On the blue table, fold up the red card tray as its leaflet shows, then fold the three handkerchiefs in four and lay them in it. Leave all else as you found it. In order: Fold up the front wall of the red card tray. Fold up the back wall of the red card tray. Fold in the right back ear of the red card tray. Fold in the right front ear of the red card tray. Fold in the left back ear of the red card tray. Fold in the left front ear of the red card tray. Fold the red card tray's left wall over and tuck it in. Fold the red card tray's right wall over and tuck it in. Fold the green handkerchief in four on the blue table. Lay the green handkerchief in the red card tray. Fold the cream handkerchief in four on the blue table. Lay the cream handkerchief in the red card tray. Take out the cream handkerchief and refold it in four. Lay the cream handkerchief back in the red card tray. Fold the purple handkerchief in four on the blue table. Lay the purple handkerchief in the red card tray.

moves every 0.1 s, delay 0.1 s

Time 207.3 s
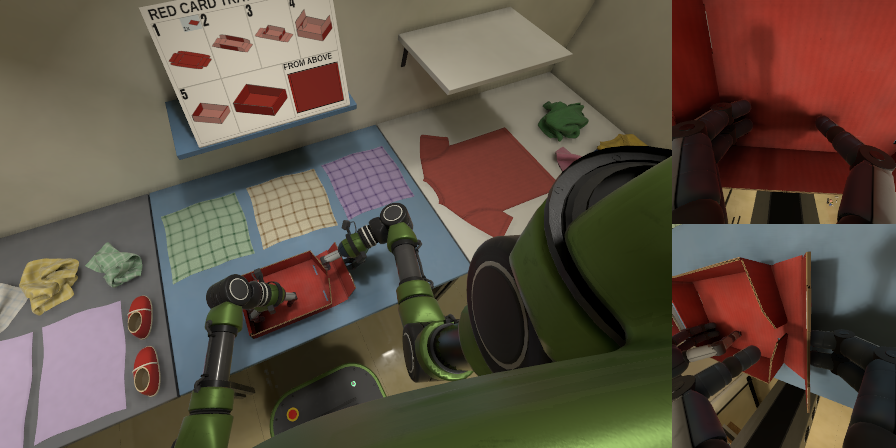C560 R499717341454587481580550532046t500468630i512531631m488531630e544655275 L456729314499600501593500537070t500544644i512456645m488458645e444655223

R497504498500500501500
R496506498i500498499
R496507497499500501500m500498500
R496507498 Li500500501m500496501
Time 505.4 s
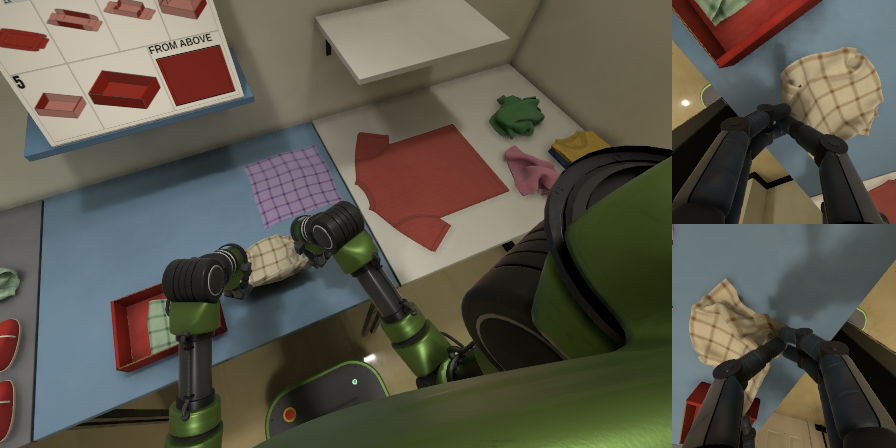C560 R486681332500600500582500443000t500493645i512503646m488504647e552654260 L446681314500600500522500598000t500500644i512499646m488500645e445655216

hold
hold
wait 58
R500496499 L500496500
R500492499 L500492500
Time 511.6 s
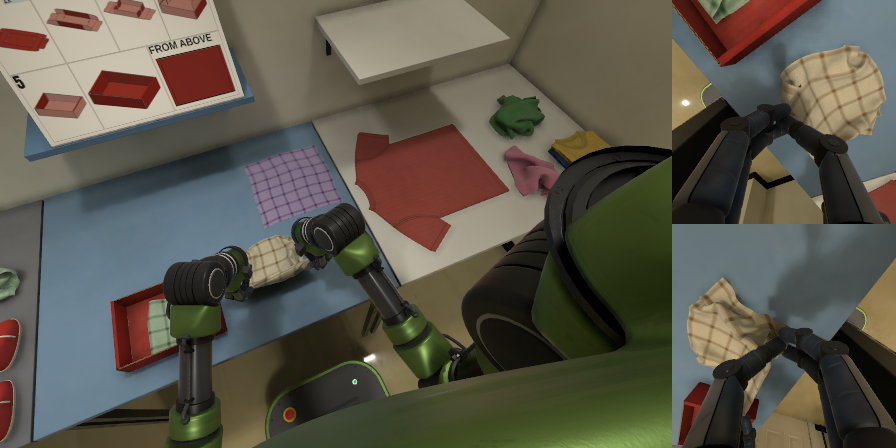C560 R486681332500600500582500443000t500493645i512503646m488504647e552654259 L446681314500600500522499598000t500500644i512499646m488500645e445655215

R500485500501500501500 L500485501501501500500
R500480501 L499480501
R499474502502499501500 L499474501502501501500
R499470502 L499470501
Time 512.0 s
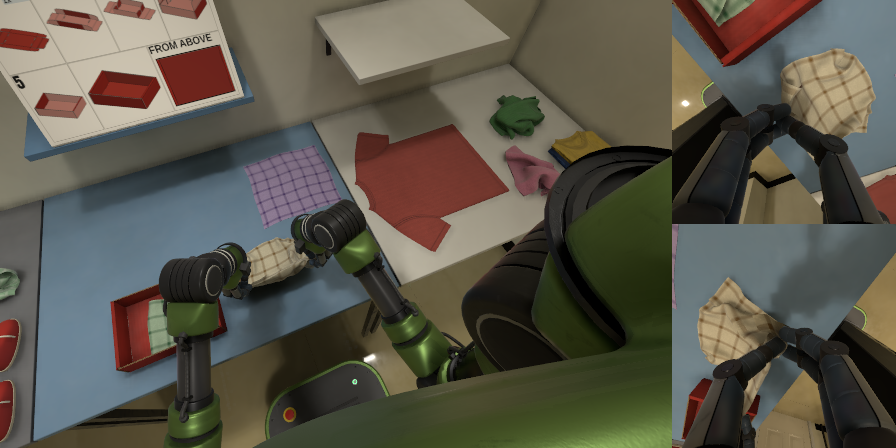C560 R486676332499600501582501443000t500493645i512503646m488504647e551654261 L446676314500600501522499597000t500500644i512499646m488500645e445655218

R499468502 L499469501502501501500
R499468502501500500500 L499468502
R499468502502500501500 L499468502501501501500
R499468502 L499468502501501501500
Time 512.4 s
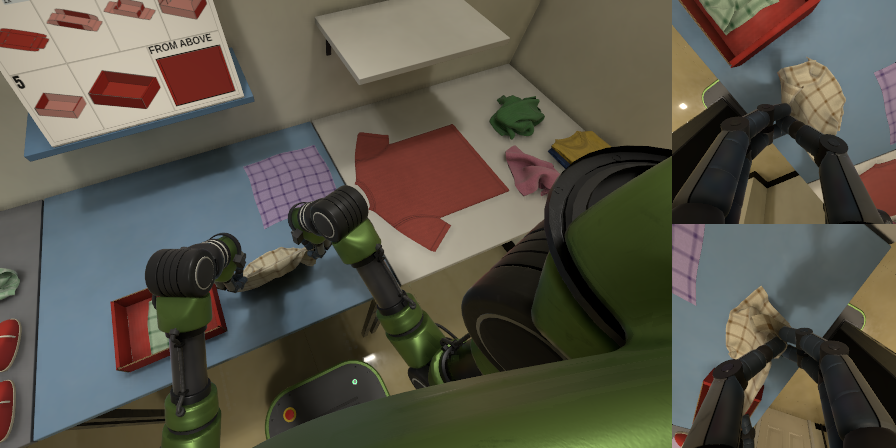C560 R486666333499600502583502444000t500493645i512503646m488504647e548655265 L445666315499600504523497597000t500500644i512499646m488500645e445655222

R499468502502499501500 L499467502502501501500
R499468502 L499468502
R499470502 L499470501501501501500
R499473501501500500500 L499474501501501501500
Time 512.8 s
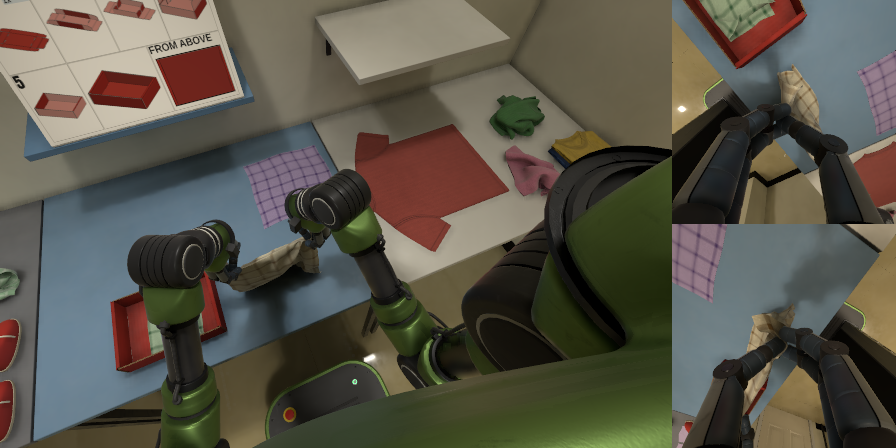C560 R485655334497600505583505445000t500493645i512503646m488504647e543655270 L445655316498600506524495597000t500500644i512499646m488500645e444655229

R500479501 L499479501
R500485500501500500500 L500485500
L500491500
R500496499
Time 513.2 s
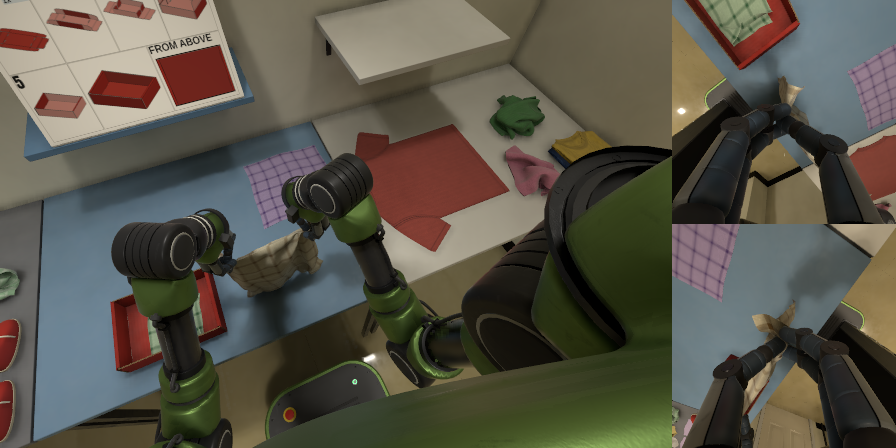C560 R485647335497600506583506445000t500493645i512503646m488504647e539654276 L445647317498600507525494597000t500500644i512499646m488500645e444654236

hold
hold
hold
hold
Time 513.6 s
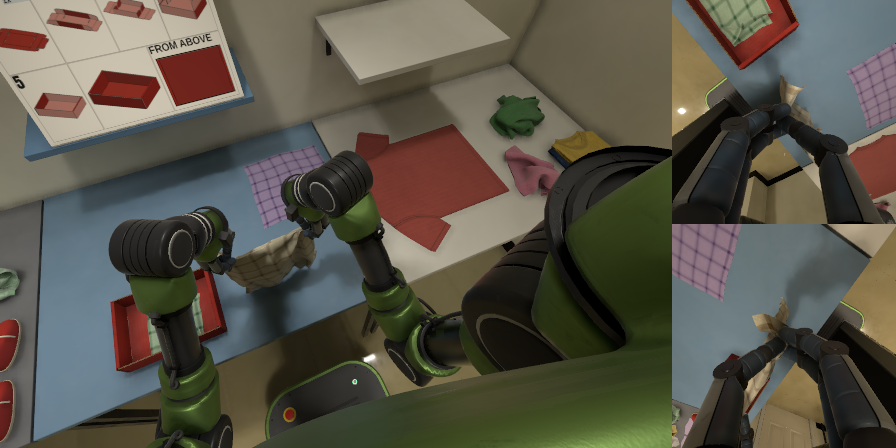C560 R485646335497600506583506445000t500493645i512503646m488504647e538654276 L445647317498600506525494597000t500500644i512499646m488500645e444654236

B499500500
B491499500
B477496500
B463494500
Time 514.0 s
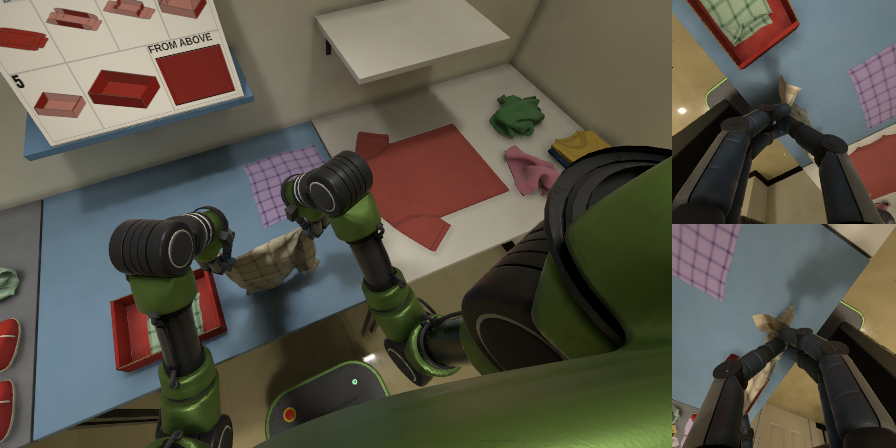C560 R485647334498600505583505445000t500493645i512503646m488504647e541654272 L445647316498600506525495597000t500500644i512499646m488500645e446654233

R505497494501500501500 B452493500
L504497494 B447492500
R501499498 B448492500
B455493500
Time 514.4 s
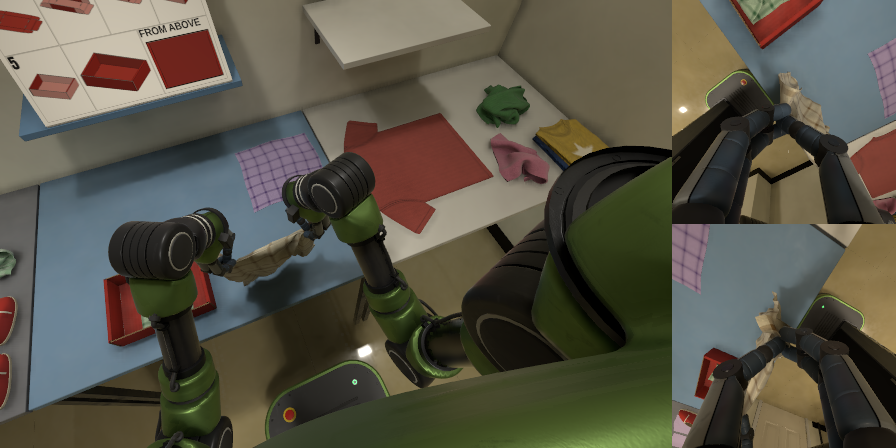C559 R485646335497600506583506445000t500493645i512503646m488504647e540654274 L445646316497600507525494597000t500500644i512499646m488500645e445654234

B466495500
B482497500
hold
hold
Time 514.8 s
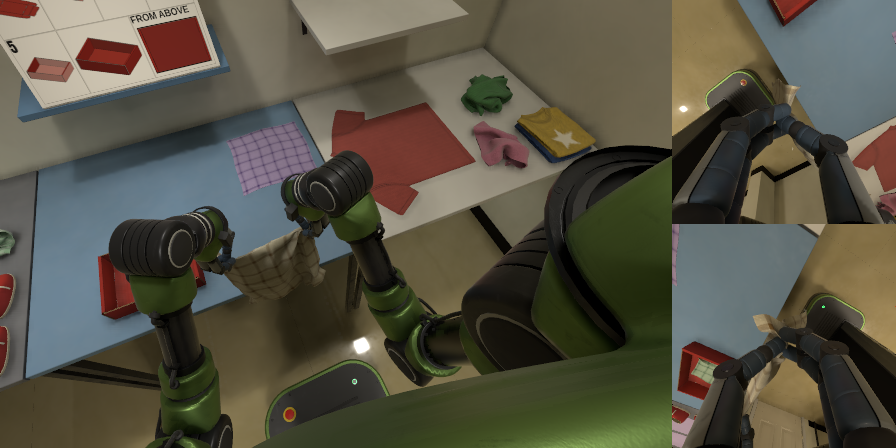C559 R484646336496600507583507445000t500493645i512503646m488504647e537654278 L444646318497600507525494597000t500500644i512499646m488500645e443654238

hold
hold
hold
hold
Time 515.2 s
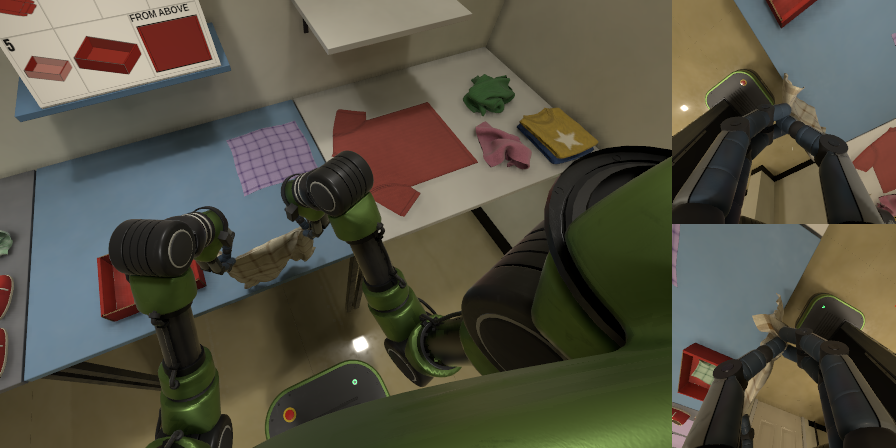C560 R485647335497600506583506445000t500493645i512503646m488504647e539654275 L445647316498600506525495597000t500500644i512499646m488500645e445654235

hold
hold
hold
hold
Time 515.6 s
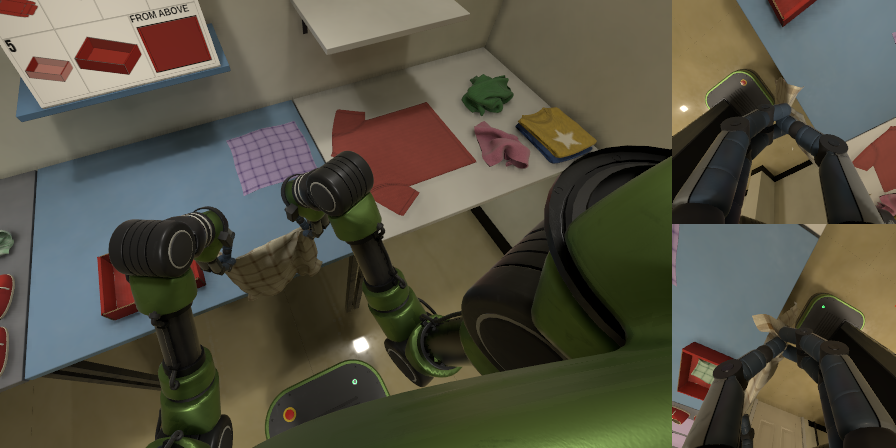C560 R485647335497600506583506445000t500493645i512503646m488504647e538654276 L444647317497600506525495597000t500500644i512499646m488500645e444654236

hold
hold
hold
hold
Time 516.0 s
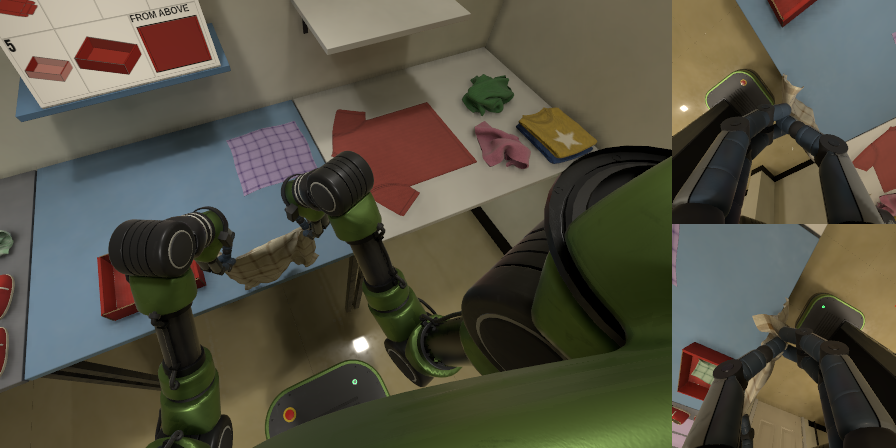C560 R485646335497600506583506445000t500493645i512503646m488504647e539654276 L445647317498600506525494597000t500500644i512499646m488500645e444654236

hold
R500502499 L500502499
R500506498 L500506498
R500511496499500500500 L500511496499500500500
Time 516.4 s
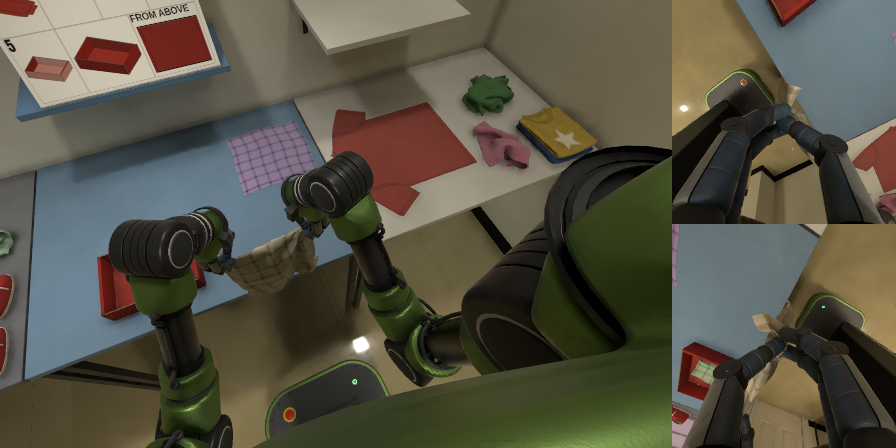C560 R485647335497600506583506445000t500493645i512503646m488504647e539654276 L445647317498600506525494597000t500500644i512499646m488500645e444654236

R501515495499500499500 L500515495
R501519495498501499500 L500519495498499499500
R501522494 L501522494
R500524494498501499500 L501524494498499499500
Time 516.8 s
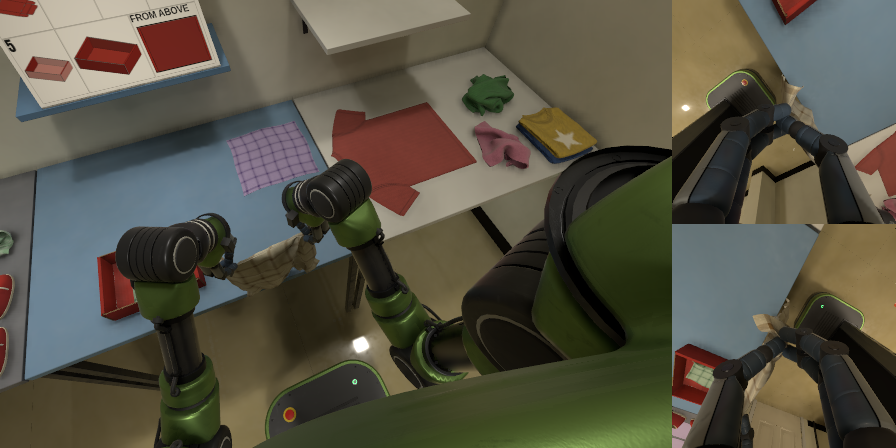C560 R485652334498600505583504445000t500493645i512503646m488504647e541655273 L444652316498600505525496597000t500500644i512499646m488500645e444654232

R500524494 L501524494
R500525493498500499500 L500524494498500499500
R500524493 L500524494498500499500
R500525494498501499500 L500525494498499499500
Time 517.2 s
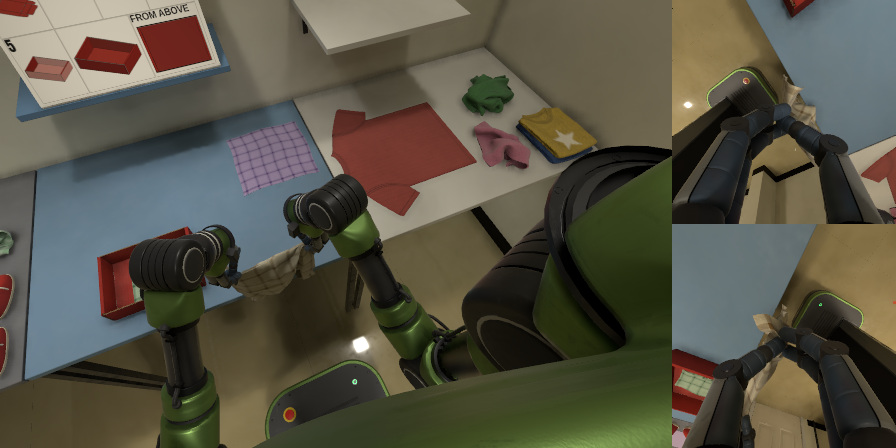C560 R485661332499600502583502444000t500493645i512503646m488504647e546655266 L445661314499600502524498597000t500500644i512499646m488500645e444655224

R500524495 L500525494
R500525496 L500525495
R500524496 L500524496
R500525497 L500525497500500500500
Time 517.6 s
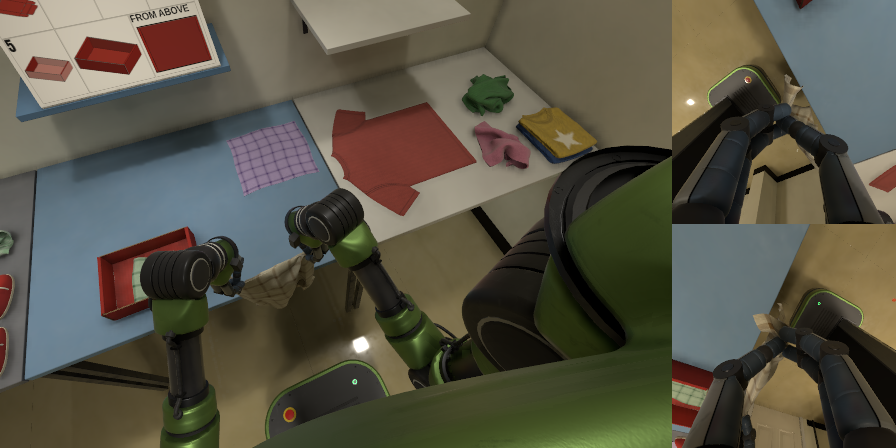C560 R485670331500600500582500443000t500493645i512503646m488504647e550655262 L444670312500600500523500597000t500500644i512499646m488500645e445655218

R500525498 L499525498
R500525498 L499525498500499500500
R499525498 L499525498
R499525498 L499525498
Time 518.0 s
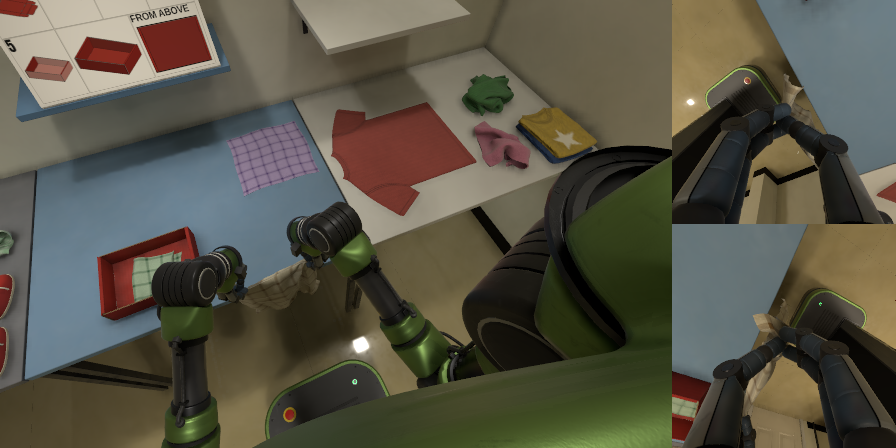C560 R484679330500600500582500443000t500493645i512503646m488504647e553654259 L444679312500600500523500597000t500500644i512499646m488500645e445654214

R499525498 L499525498
R499525498 L499525498
R499524498 L499525498
R499524499 L499524499500499500500
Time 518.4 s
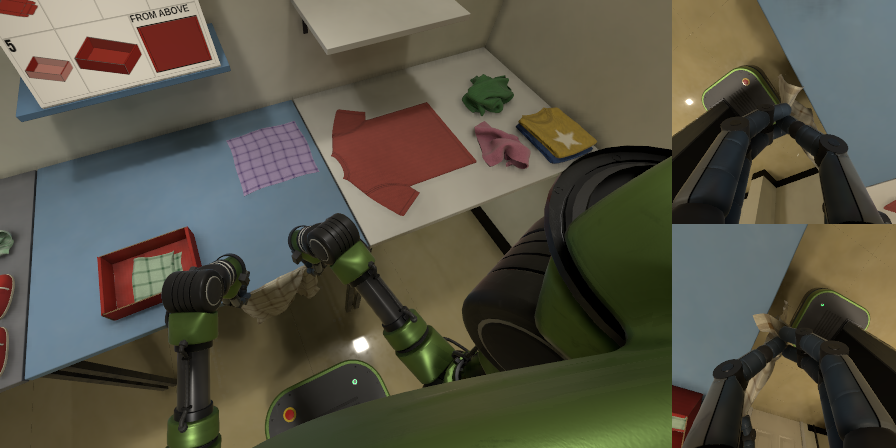C560 R484688330500600500582500443000t500493645i512503646m488504647e555654257 L444688311500600500523500597000t500500644i512499646m488500645e445654211

R499523501 L498523501
R497521505 L497521505
R496518508 L496518508501499500500
R496512507 L496511507
